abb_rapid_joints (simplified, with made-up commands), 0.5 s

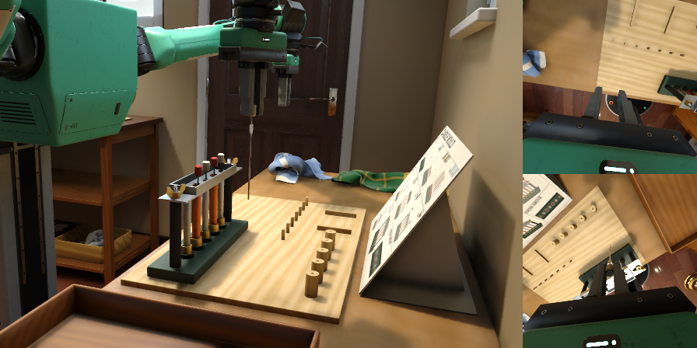R joints 109 41 -95 106 -75 93 -90, 550 -175 317, 1 0 -100, -43 -90 0, 13. L joints 113 67 -101 119 -77 94 -128, 482 333 293, 0 0 -100, 1 -100 0, 27. Torso joints 644. Base. Camera 778 -922 387, -26 94 -22, 96 28 4
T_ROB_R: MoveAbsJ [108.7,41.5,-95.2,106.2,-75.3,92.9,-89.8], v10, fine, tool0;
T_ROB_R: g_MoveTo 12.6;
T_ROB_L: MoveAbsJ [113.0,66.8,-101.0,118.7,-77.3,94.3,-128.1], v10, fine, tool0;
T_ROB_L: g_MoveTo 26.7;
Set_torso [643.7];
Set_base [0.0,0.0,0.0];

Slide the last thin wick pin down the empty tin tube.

T_ROB_R: MoveAbsJ [115.0,45.6,-94.3,122.6,-68.0,92.4,-54.7], v300, fine, tool0;
T_ROB_R: g_MoveTo 0.0;
T_ROB_L: MoveAbsJ [113.0,66.7,-101.0,118.5,-77.3,94.4,-128.2], v10, fine, tool0;
Set_base [0.0,0.1,0.0];
